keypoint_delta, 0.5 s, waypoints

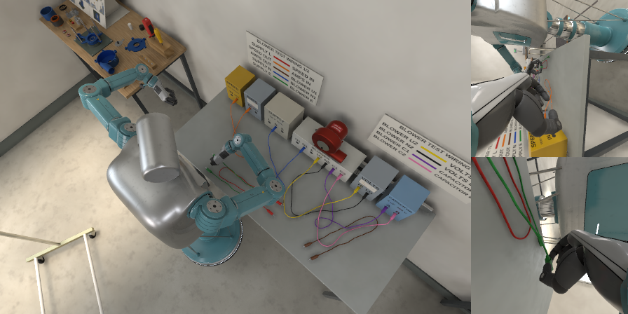R -243 1305 597, -48 77 42, -66 0 -75, 2, tips 18 34 106, 18 58 108, 7 44 68. L -451 1219 918, 60 77 23, -36 0 93, 13, tips 17 -27 107, 17 -67 108, 7 -44 74. Base. Camera 1358, -10 91 41, 99 11 0

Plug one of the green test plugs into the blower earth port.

R595467461554503525551504543t501509496i502492496m500500496 L501500499500500498497500506t500500500i500500500m500500500 B500500500
